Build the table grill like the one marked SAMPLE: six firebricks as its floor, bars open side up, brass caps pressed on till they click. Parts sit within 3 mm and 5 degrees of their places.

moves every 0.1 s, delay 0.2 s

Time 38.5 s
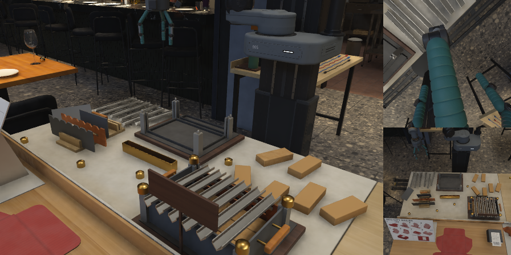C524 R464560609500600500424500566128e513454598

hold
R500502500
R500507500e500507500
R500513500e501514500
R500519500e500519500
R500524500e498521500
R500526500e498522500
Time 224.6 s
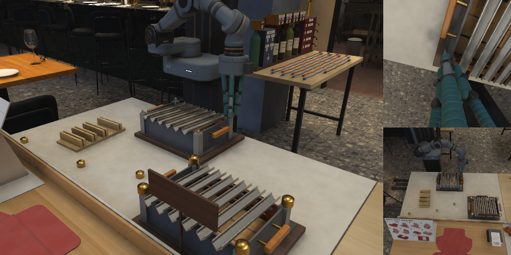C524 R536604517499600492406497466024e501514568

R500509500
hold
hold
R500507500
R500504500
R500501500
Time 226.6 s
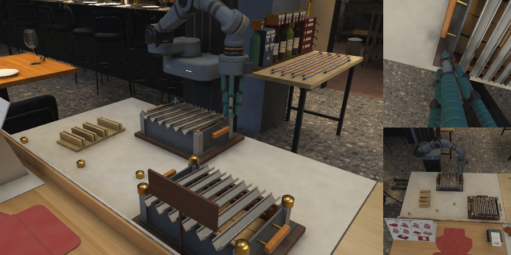C524 R536603517500600492406497466031e501514568

hold
hold
R500501499
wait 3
R500492501
R499484500
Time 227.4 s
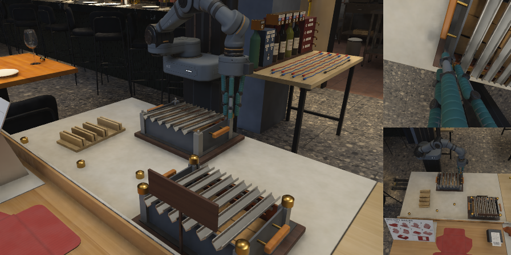C524 R536604517500600492406497466031e501514568

R492481496
R484482490499499500503
R471487482498497500500e482496498
R459491475497496500500e476500495
R454496471497496500500
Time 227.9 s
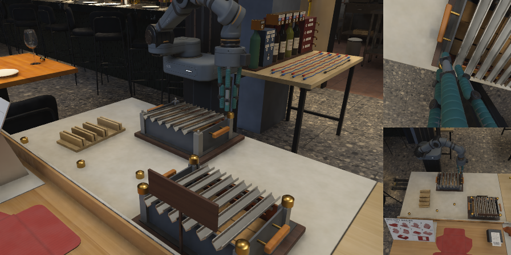C524 R531595514500600490406497465034e499510568

R454500470497496501500
R455503470497496501500
R455504470497496501500
R454506470496496501500
R456508469496496500500
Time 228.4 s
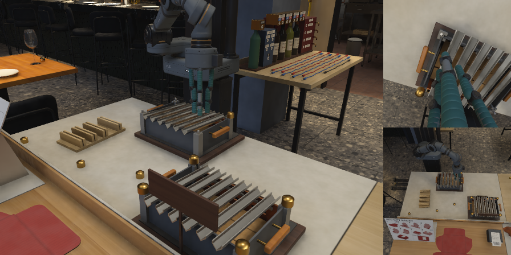C524 R507595498501599485409494458034e486511563

R456510469496496500500
R457512469496496501500
R458514470497496501500e480522482
R459517469497496501500
R461523469496496501500
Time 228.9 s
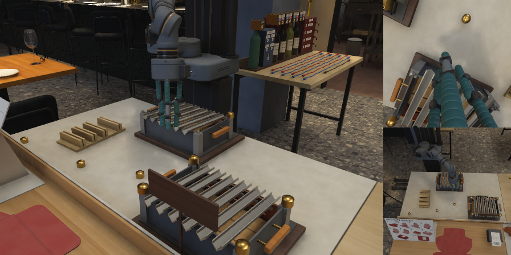C524 R482600481501598480413491451034e474517555

R465527470496497501500
R474529475497498501500
R483529480
R491523486498499501500
R497516492
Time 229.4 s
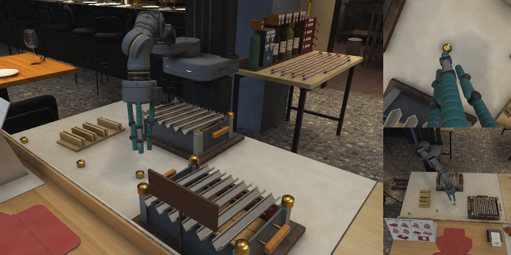C524 R464614466502597476416488446034e465533543

R500507497
hold
hold
hold
R501507497
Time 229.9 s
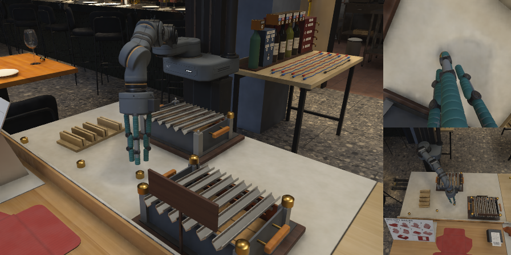C524 R462620463501597474417487446034e465540540

R502515494
R503519493
R502517493499500500500
R501514495
R500511497
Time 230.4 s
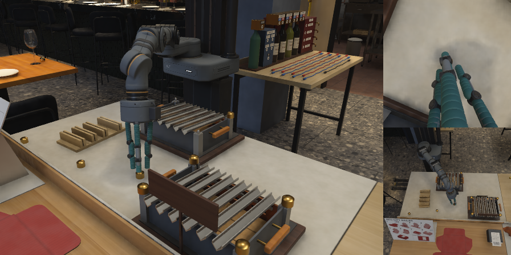C524 R463626460502597475417487446034e466544538

R500507498
hold
hold
R500502499500501500483
hold
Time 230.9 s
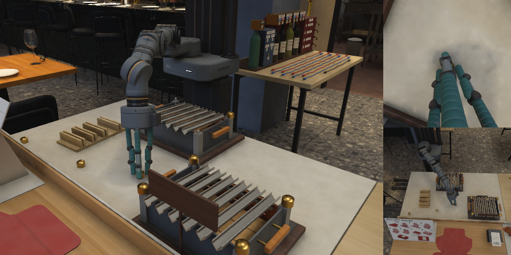C524 R463629459502596474417487446034e467548537

hold
hold
hold
hold
hold
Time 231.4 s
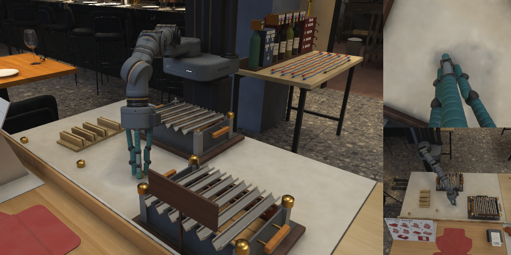C524 R463629459502596474416487447025e467548536

hold
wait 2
R501495500500499500500
R503486501
R509474505500497500500
R517466511501494500500
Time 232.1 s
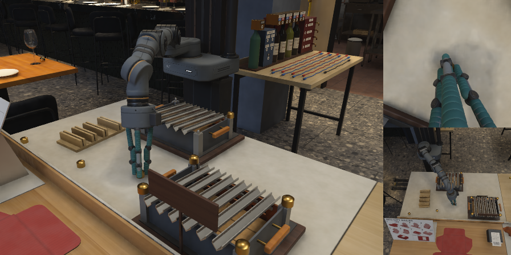C524 R464628459502596473417487446025e467548537

R524464515501491500500e505472512
R530467517502489500500
R533471519502488500500
R535473520502488500500
R537476522501487499500
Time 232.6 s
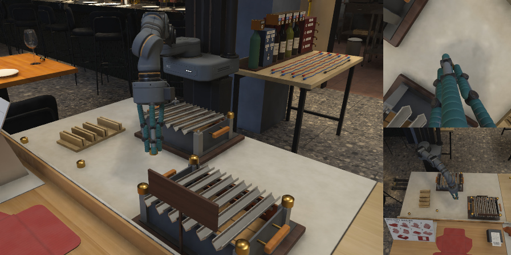C524 R476610466505597475426486434025e469534542

R538478522501486499500
R539482522501486499500
R540486522501486500500
R535492520501488500500
R528498516500490499500
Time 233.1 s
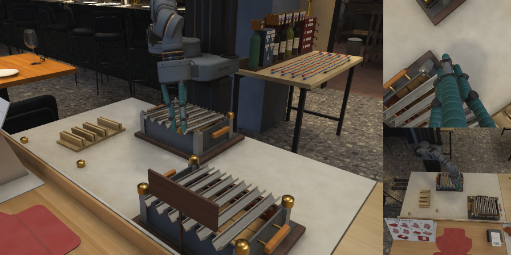C524 R496599478511597477445487418025e476521551

R517504510500493499500
R507507504
R502505501
hold
hold
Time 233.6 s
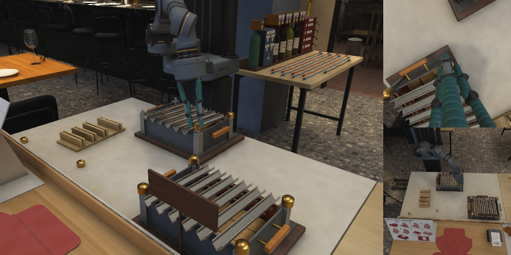C524 R507599484515597479456488411025e480518556

hold
R500500500
R501501500500500499500
R502504499501500497500
R502505498501499497500
R501506498
R501507500e499508500
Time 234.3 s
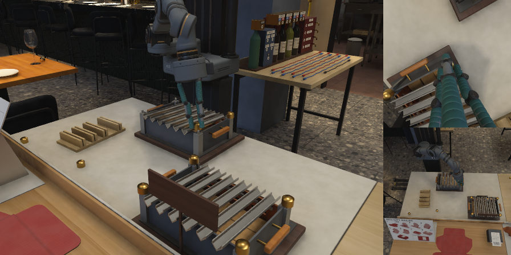C524 R507600484517597480455489411025e480518555

R500507501e499508500
R500507500e500503499
R500507500e500503498
R500507500
R500509500
